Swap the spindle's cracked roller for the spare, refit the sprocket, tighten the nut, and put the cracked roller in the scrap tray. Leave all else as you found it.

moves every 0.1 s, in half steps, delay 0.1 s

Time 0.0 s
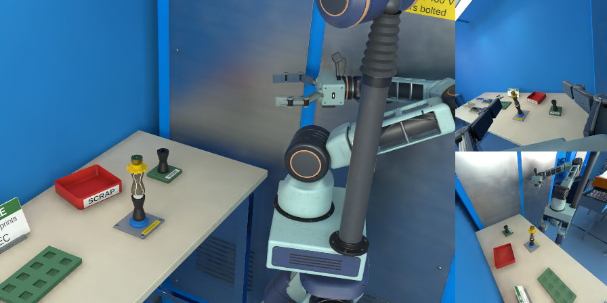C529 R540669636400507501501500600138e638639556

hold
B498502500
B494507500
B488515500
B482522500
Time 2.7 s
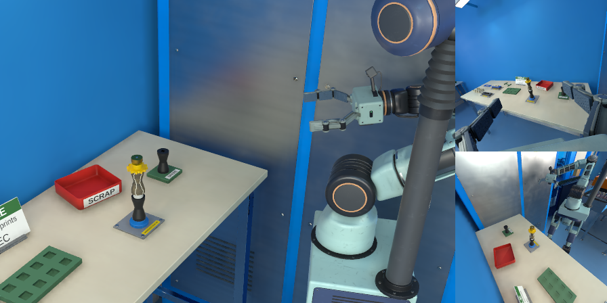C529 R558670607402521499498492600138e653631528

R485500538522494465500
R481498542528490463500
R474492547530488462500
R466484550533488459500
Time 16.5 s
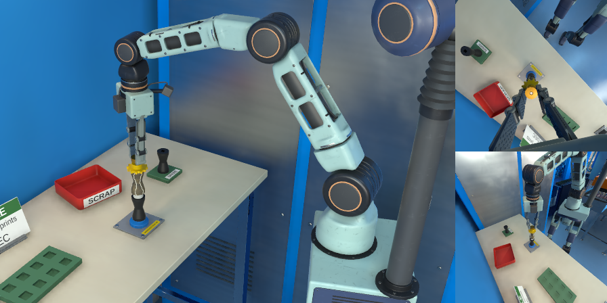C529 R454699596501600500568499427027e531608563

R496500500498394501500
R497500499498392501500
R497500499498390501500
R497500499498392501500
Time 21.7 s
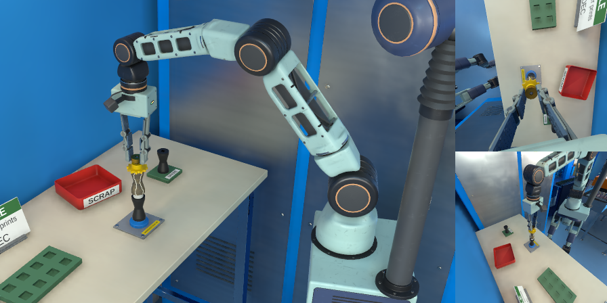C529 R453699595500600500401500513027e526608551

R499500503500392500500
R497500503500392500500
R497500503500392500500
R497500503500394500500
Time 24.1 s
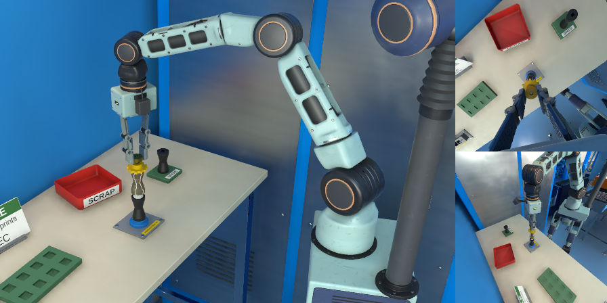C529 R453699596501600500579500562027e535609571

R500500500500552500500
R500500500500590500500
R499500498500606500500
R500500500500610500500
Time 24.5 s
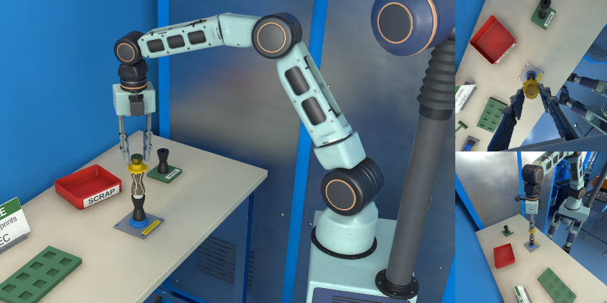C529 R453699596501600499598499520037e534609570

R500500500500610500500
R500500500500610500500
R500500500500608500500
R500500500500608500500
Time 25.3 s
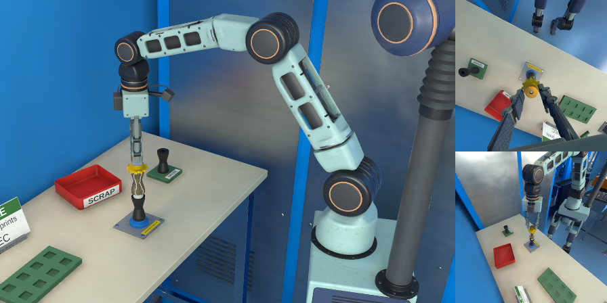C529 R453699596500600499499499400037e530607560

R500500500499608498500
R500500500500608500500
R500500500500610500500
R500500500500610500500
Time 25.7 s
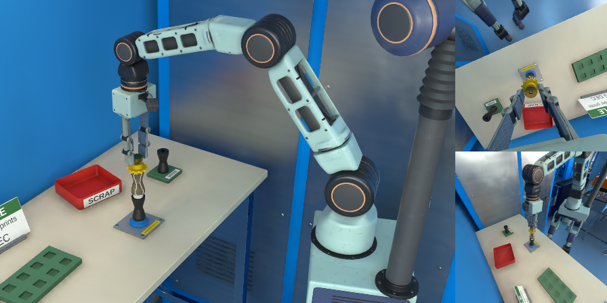C529 R453699596500600499426499433037e528608556

R500500500500608500500
R500500500500610500500
R500500500500608500500
R500500500500610500500e484506472
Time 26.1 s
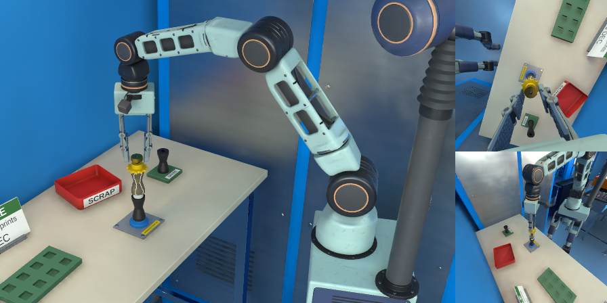C529 R453699596500600499400500510037e526608552

R500500500500610500500
R499500498500610500500
R500500500499608498500
R502502499499610498500
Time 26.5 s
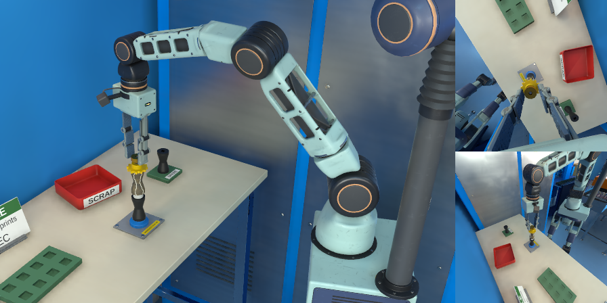C529 R453699596500600499440501580037e523610547

R499502498500610500500
R500498500502604499486
R501500502502570499500
R500502500500526500500
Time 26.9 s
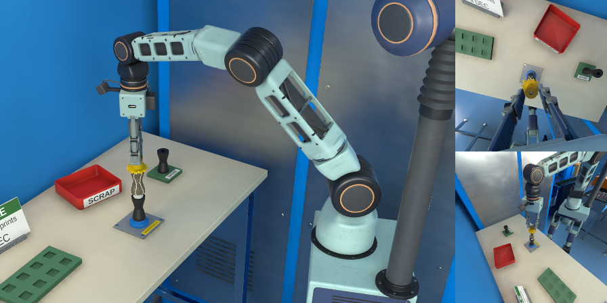C529 R453699596501600500507500600028e520612542

R500500500500486500500
R500500500500454500500
R500500500500424500495
R500500500500402500500
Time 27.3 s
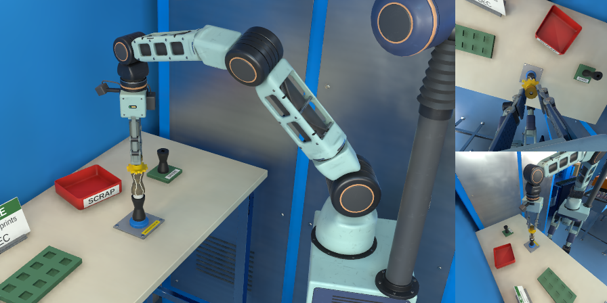C529 R453699595501600500477500597027e522611544

R501500502500394500500
R499500503500394500500
R499500503500394500500
R499500503500394500500
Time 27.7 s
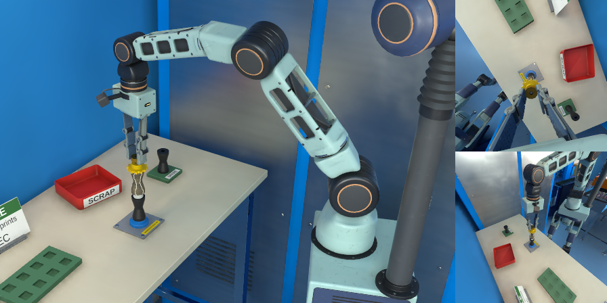C529 R453699595500600500414500551027e524609548

R499500503500392500500
R499500503500394500500
R499500503500392500500
R497500503500392500500
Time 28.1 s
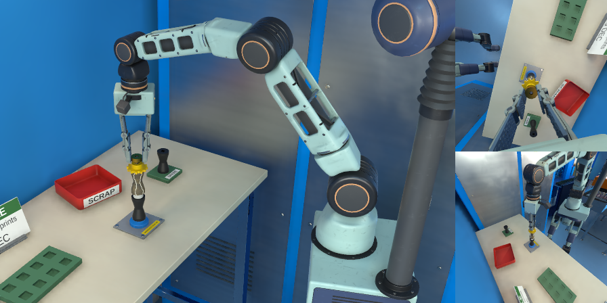C529 R454699595500600500404500472027e527608553

R497500503500394500500
R497500503500394500500
R497500503500390500500
R497500503500392500500
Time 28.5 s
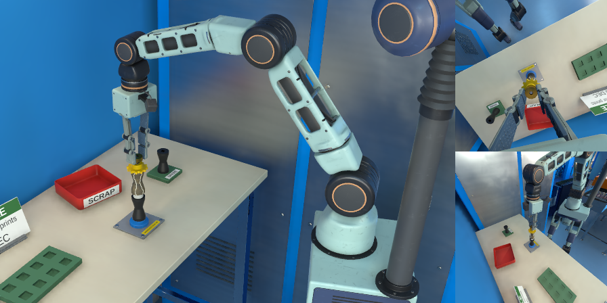C529 R454699595500600499455500411027e529608557

R496500502500394500500
R496500502501392502500
R496500502501394502500
R496500502500392500500
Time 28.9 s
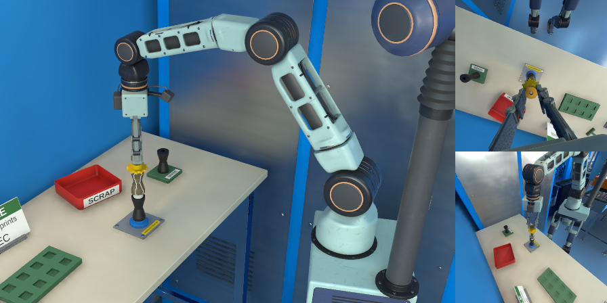C529 R454699596500600500534500406027e531607561

R496500502498394501500
R496500502499392503500
R498500501501394502500
R497500499500392500500
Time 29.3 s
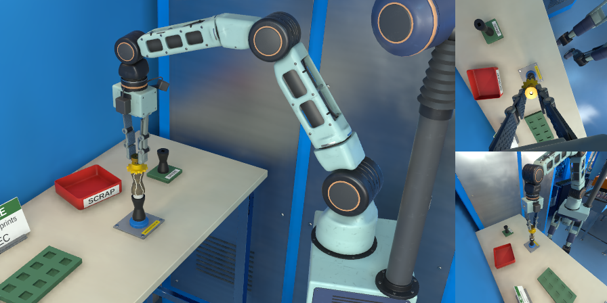C529 R454699596500600500591499459027e532608565

R498500501498392501500
R498500501498392501500
R498500501500392500500
R500500500501400502500
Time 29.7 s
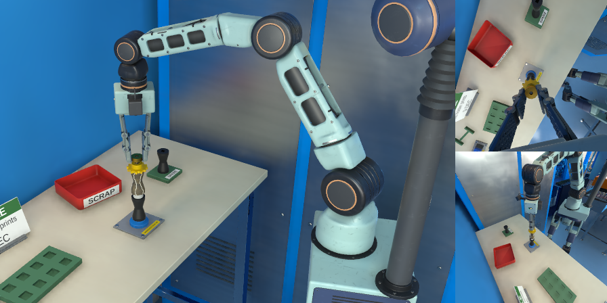C529 R453699596501600500593499538027e534609569

R500500500500436500500
R500502500500478500500
hold
hold
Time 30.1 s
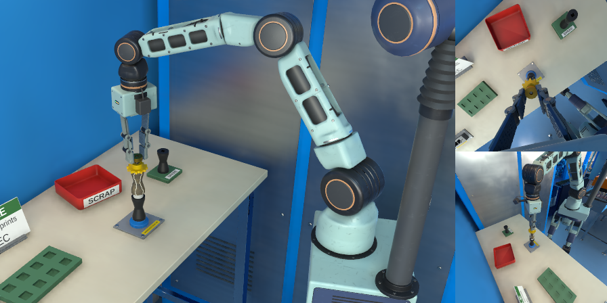C529 R453699596501600500578500563027e535609571

R500502500500506500510
R500502500500516500500
R500500500500552500500
R500498500500588500500
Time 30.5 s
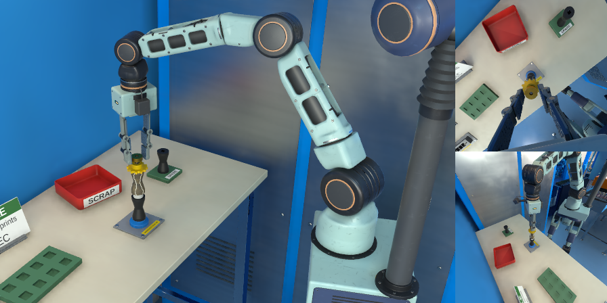C529 R453699596501600500588500547037e534609570

R500500500500606500500
R498500501500608500500
R500500500500612500500
R499500498500610500500
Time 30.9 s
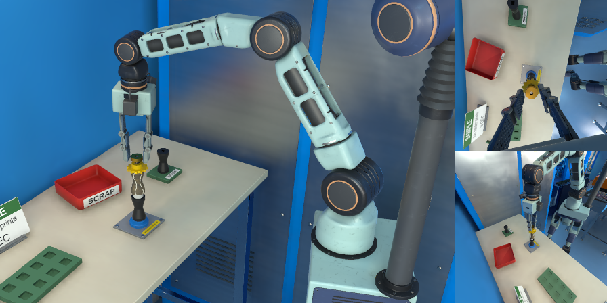C529 R453699596500600499595499468037e533608566

R500500500500610500500
R500500500500610500500
R500500500500610500500
R500500500500610500500
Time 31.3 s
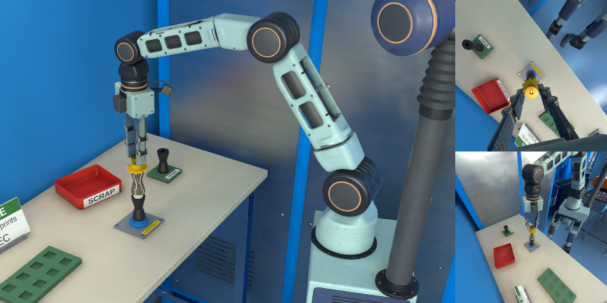C529 R453699596500600499540499409037e531607561

R500500500500610500500
R500500500500610500500
R500500500499610498500
R500500500499610498500
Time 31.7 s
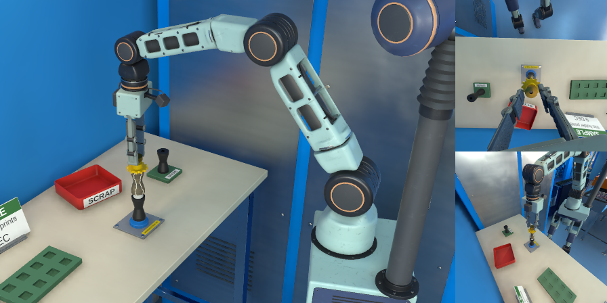C529 R453699596500600499460500408037e529608558

R500500500500612500500
R500500500500610500500
R500500500500610500500
R500502500500610500500
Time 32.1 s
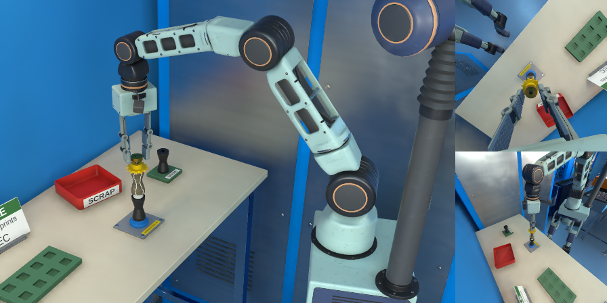C529 R453699596500600499405500469037e527608553

R499502498500610500500
R500500500502608499500
R500500500502608499500
R500500500500610500500
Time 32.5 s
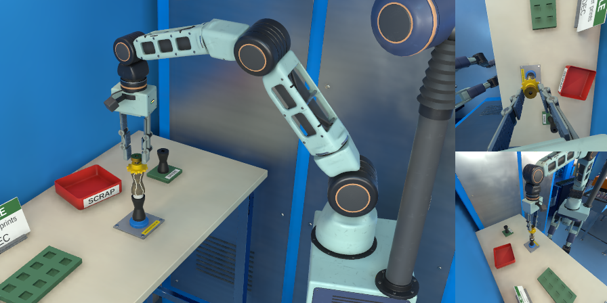C529 R453699596500600500413500549037e525609549

R500500500500610500500
R500500500500610500500
R500500500500608500500
R500500500500604500481
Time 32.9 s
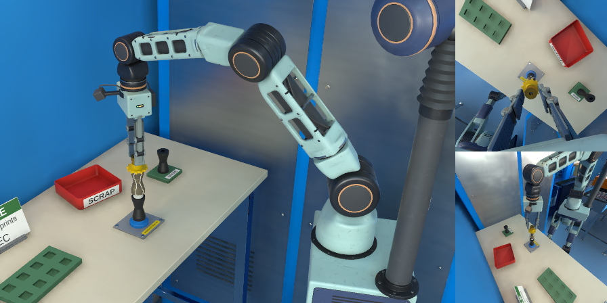C529 R453699596501600499477501597037e522611545

R499500498500570500500
R499500498500528500500
R501500502500488500500
R500500500500456500500
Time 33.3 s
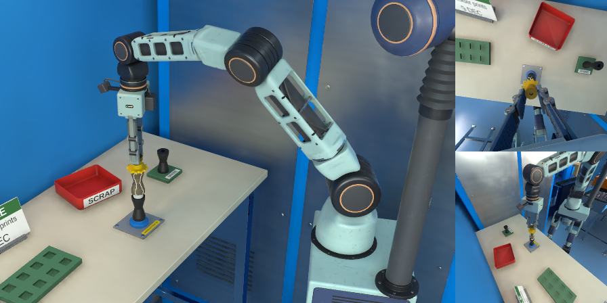C529 R453699596500600499504501600027e521611544

R500500500500426500500
R501500502500404500500
R501500502500396500500
R501500502500396500500
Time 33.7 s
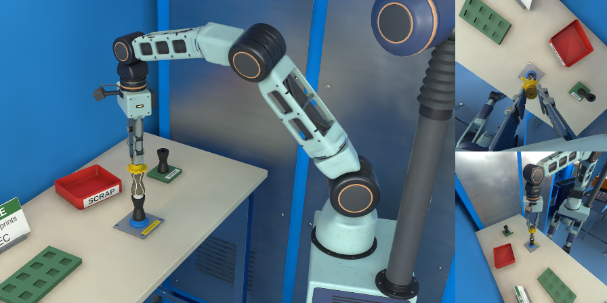C529 R453699595501600500442501581027e523610547

R501500502500394500500
R499500503500396500500
R499500503500394500500
R500500504500392500500
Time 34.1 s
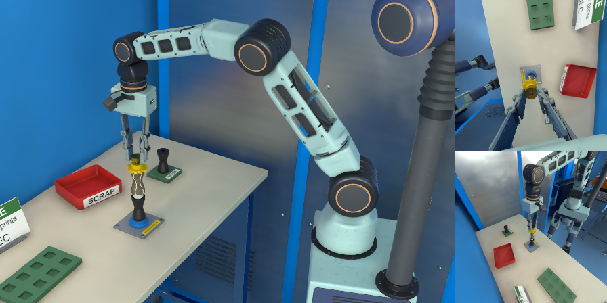C529 R453699595500600500401501514027e526609551

R500500504500396500500
R497500503500396500500
R497500503500394500500
R497500503500394500500
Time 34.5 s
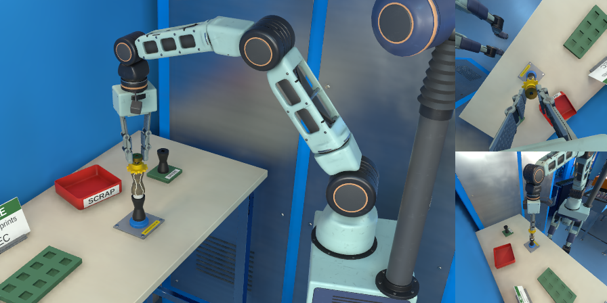C529 R454699595500600500420500440027e528608555

R497500503500394500500
R497500503500394500500
R497500503500394500500
R496500502500396500500
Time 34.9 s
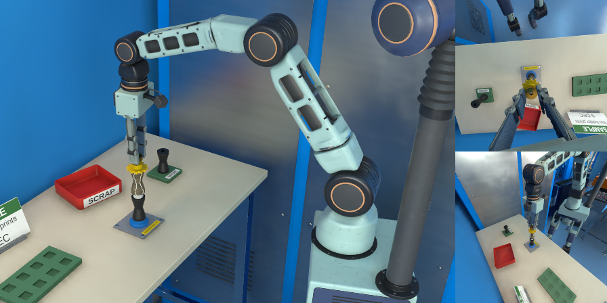C529 R454699595500600500489500401027e530607559

R496500502498396501500
R496500502498394501500
R496500502500394500500
R496500500498394501500
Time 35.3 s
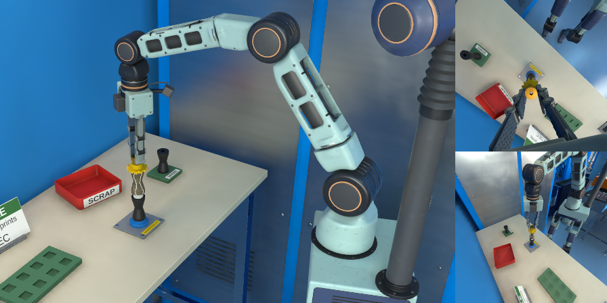C529 R454699596501600500563499423027e532608563

R496498500498394501500
R497498499498396501500
R497498499498396501500
R497498499500394500500
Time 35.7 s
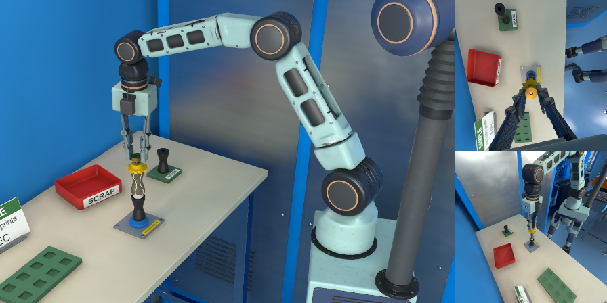C529 R453699596501600500600499492027e533608567

R497498499500396500500
R499500498498394501500
R500500500498394501500
R500500500500402500500
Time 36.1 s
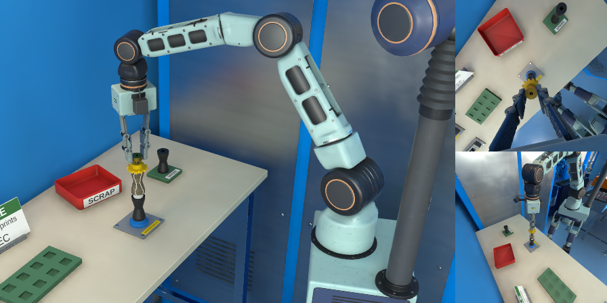C529 R453698596501600499575500566027e535609572

R500500500500440500500
hold
hold
R500500500500500500500
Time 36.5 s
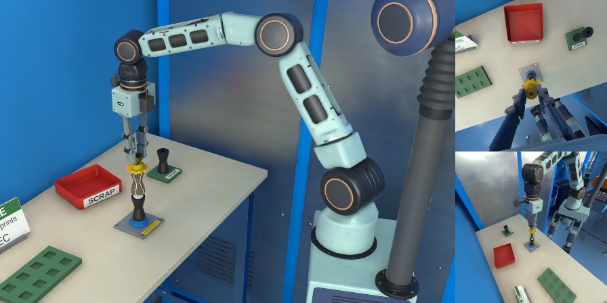C529 R453699596501600499555500584027e535609573

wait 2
R500496500
R500492500
R500492500
R500492500
hold
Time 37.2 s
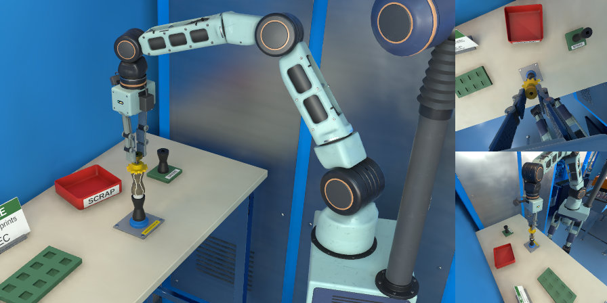C529 R453697596501600500555500583027e535609573

hold
hold
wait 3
R500484500
R498470496
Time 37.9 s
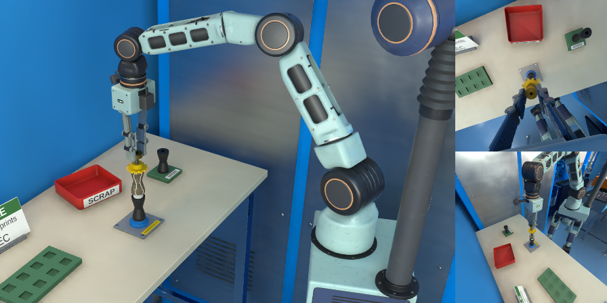C529 R453697596501600499555500583027e536609573

R498466479
R495472461500502500500
R491498441500504500500
R487528430500504500500
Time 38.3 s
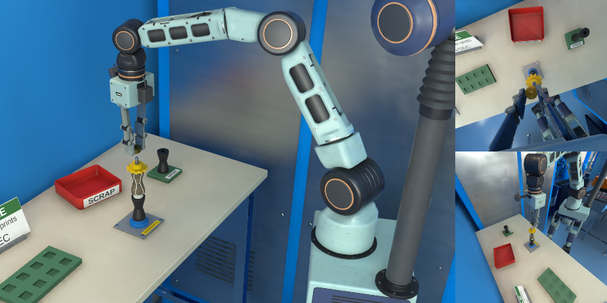C529 R452690590500600500556500583027e536607569

R487558430500504500500
R487578436498504501500
R489592446498504501500
R492594454500506500500
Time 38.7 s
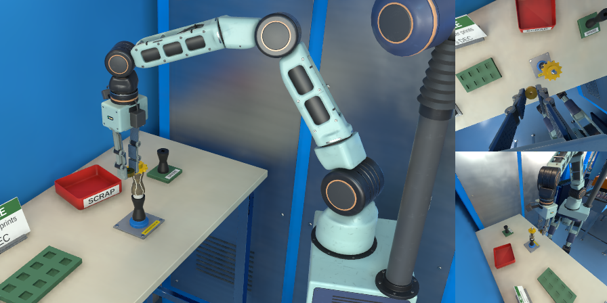C529 R450704575501600499559500581027e532609566

R493598457500506500500
R492598460501504502500
R493598466501504502500e460528492
R494600470500506500500e457532494
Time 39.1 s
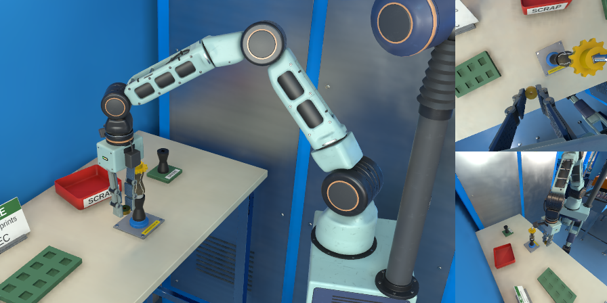C529 R448726566501600500562500579027e523614565

R495588476e462532496
R496570484499502503500
R498552490
R500532496
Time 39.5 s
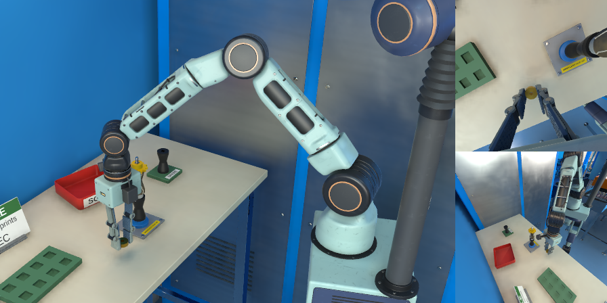C529 R447744561500600499564500577027e516621565

R502514499
hold
R500500500
hold
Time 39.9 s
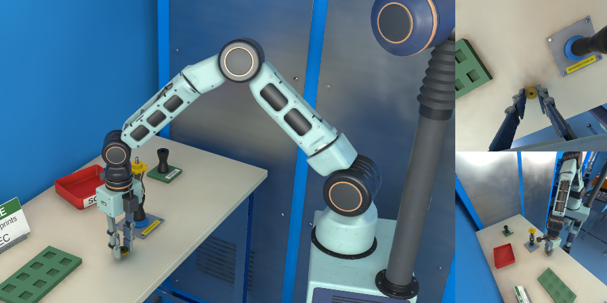C529 R448747561500600499564501577027e516622565

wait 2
R500502500
R500506500
R500510500
R500512500
